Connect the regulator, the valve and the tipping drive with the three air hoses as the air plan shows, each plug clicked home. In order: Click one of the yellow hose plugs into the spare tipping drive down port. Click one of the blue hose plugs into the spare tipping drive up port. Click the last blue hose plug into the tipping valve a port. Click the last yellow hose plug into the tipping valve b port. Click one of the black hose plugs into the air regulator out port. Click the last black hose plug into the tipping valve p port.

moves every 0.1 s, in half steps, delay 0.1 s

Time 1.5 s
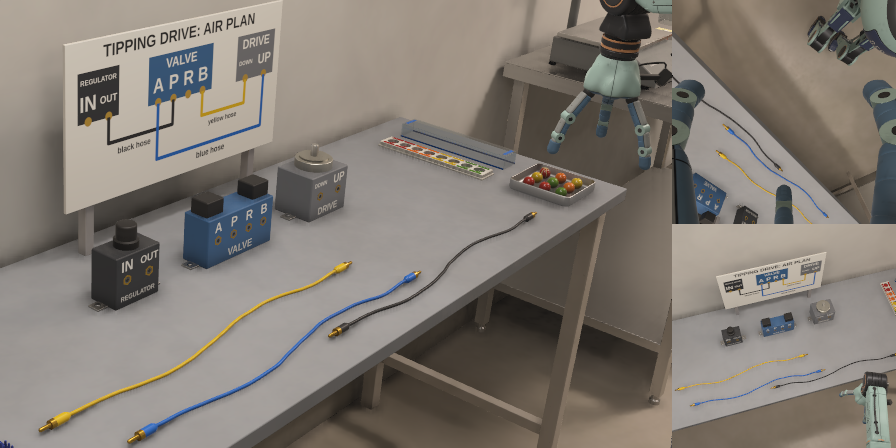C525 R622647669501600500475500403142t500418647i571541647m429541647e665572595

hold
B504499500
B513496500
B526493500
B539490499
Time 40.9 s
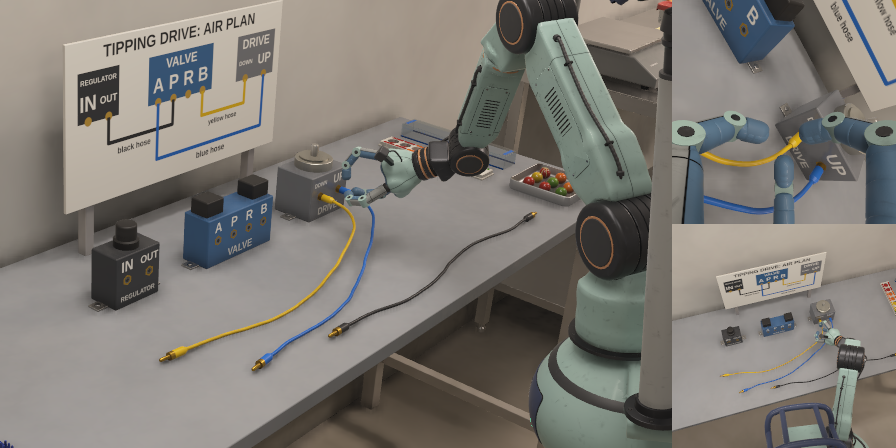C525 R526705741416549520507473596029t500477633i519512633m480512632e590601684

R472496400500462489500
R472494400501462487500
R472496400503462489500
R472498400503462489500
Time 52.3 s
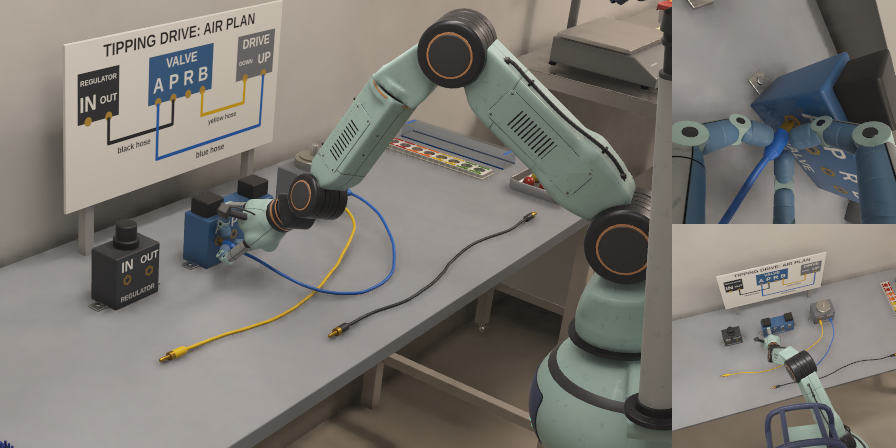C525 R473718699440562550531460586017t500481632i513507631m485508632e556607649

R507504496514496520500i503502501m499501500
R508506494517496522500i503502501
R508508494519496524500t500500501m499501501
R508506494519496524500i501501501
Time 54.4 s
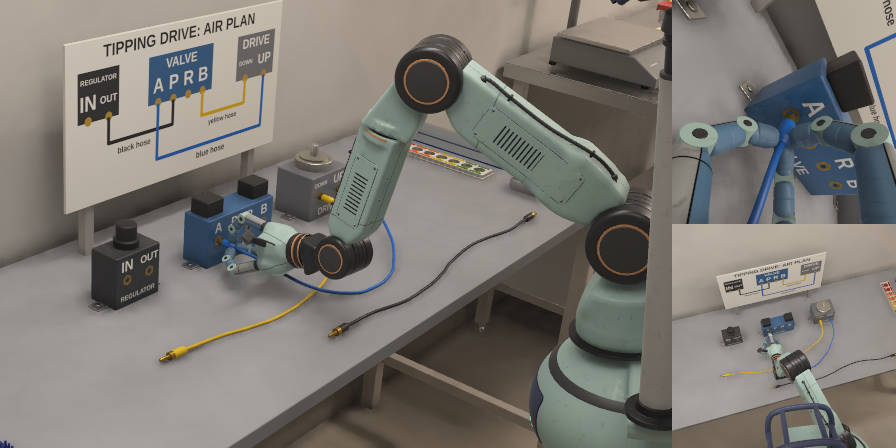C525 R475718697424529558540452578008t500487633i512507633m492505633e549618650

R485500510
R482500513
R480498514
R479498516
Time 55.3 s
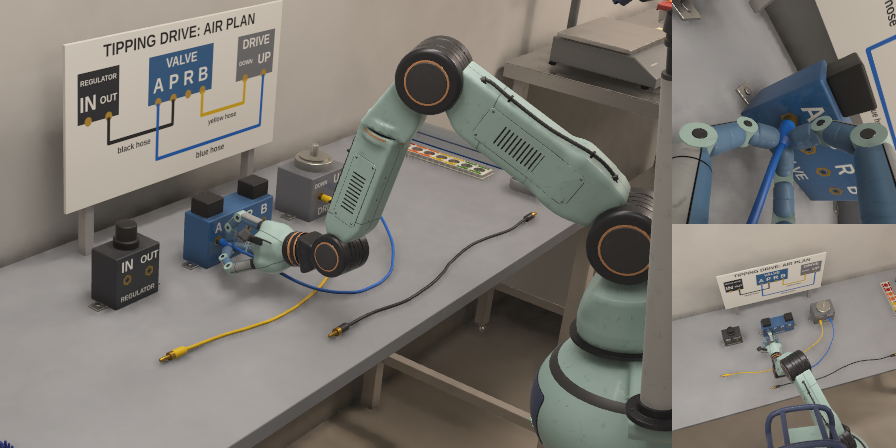C525 R474719698424530557540452578008t500487632i512507632m491505633e549618651

R494498503
R500498500
R503498497
R503498497
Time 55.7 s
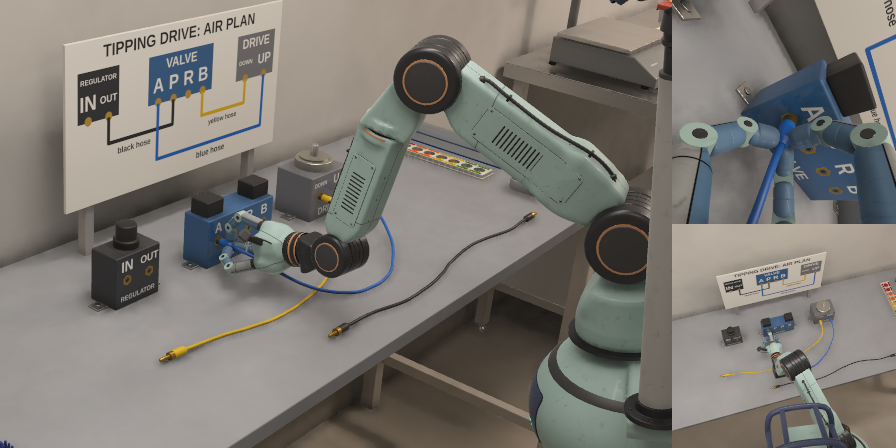C525 R474719698424529558540452578008t500487633i512507632m491505633e549618651

Rt500518486i477487479m522488477
Rt500520484i475485476m524486474
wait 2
R504498496t500513489i482489483m517490482
Rt500500497i496497495m502499494
R507500496t500491499i507504499m490506499
R508498494t500489500i509505500m488507500
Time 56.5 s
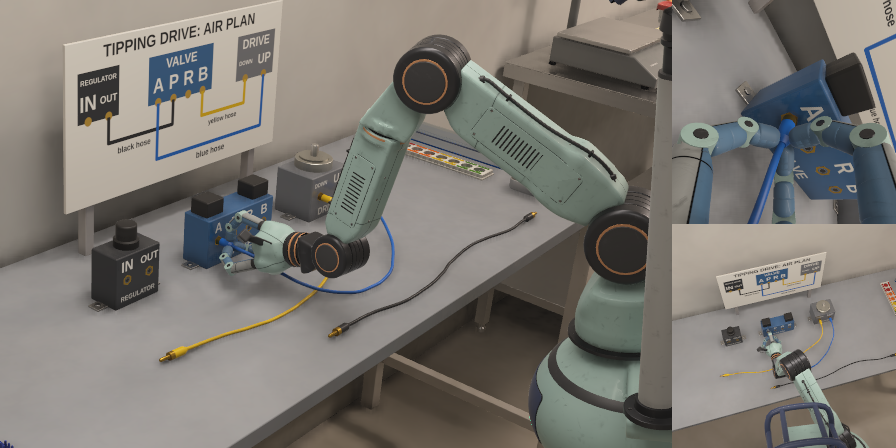C525 R474718698424529558541452578008t500487633i511507633m491505633e549618651

R507486493499500496500t500490501i511506502m487508502
R507476493496498493500t500496500i506503501m494504501
R511464489493496490500i502501500
R511458480490494487500t500501500m501500500
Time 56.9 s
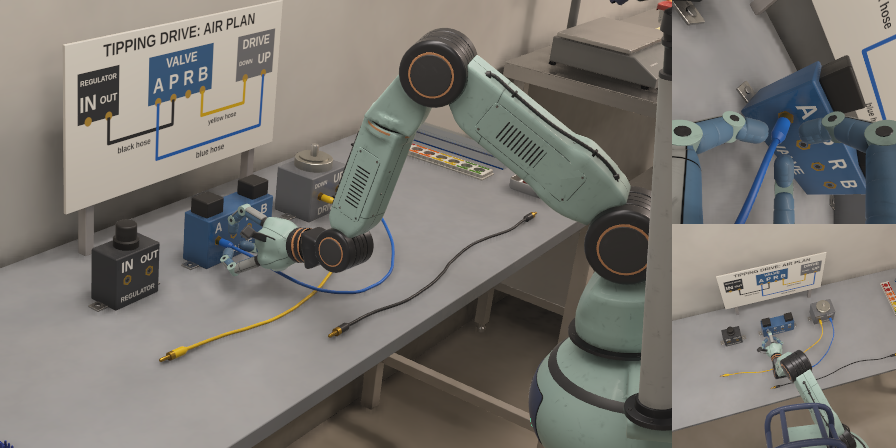C525 R476716697424532557539452579031t500476633i520512633m480512633e551614650

R505462466490484485500i499500500
R498470453490474485500
R494480449491470486500
R490486445491466486500
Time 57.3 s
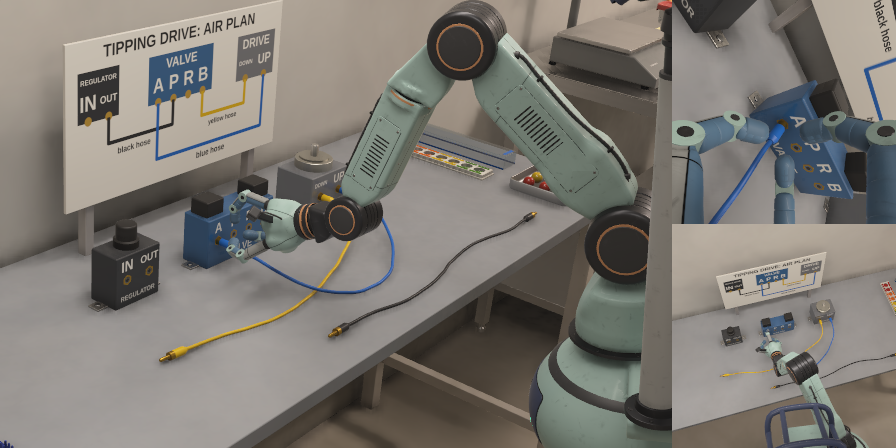C525 R477708689422544545524455586030t500477633i520512632m480512633e560602647

R487490445494464486500
R487494445496464487500
R487496445496464487500
R487498445496464487500
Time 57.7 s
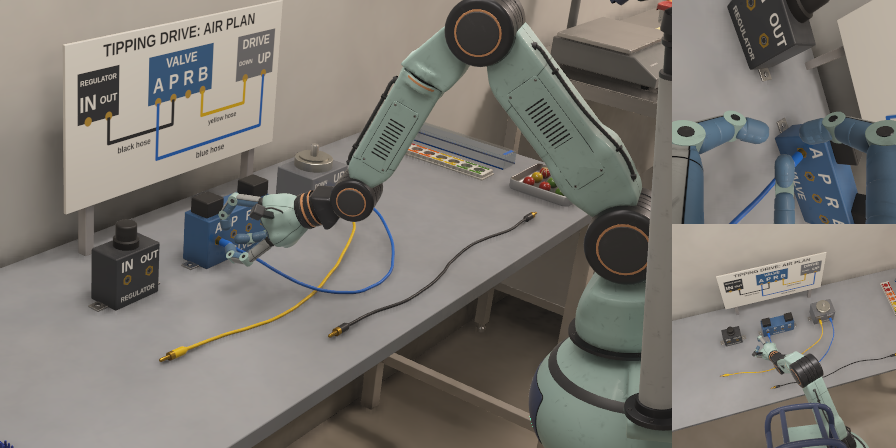C525 R474706676418553523497457590030t500477633i520512632m480512633e565597646

R487500445497464486500
R485504444497464486500
R487508445500464486500
R487510445500464486500
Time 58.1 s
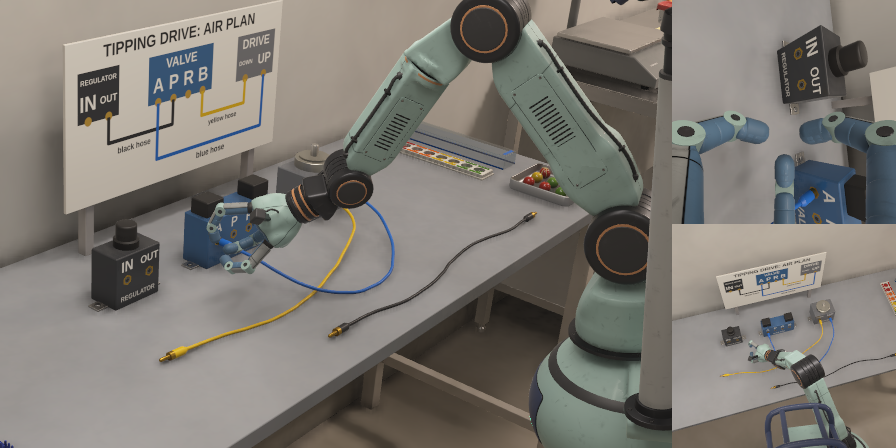C525 R472706665421561503473460587030t500477633i520512632m480512633e566595645

R487514445500464486500
R488516446503464486500
R490520448504464487500
R491522446504464487500
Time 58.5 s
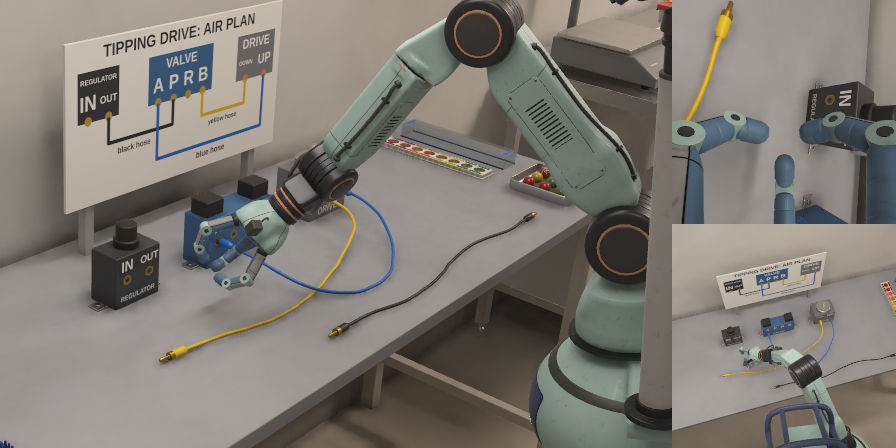C525 R469709652431570482444464574030t500477633i520512632m480512633e564597644

R491524446504466487500
R490526448504466487500
R490526448507464487500
R490524448508464489500
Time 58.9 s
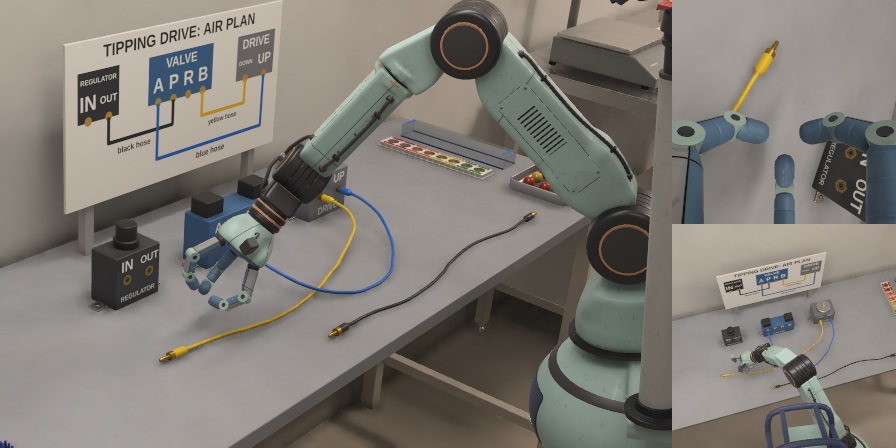C525 R467714640444577468424468556030t500477633i520512632m480512633e558602643

R491522449507468490500
R491520458506472491500
R494516469506478494500
R498510482503488497500
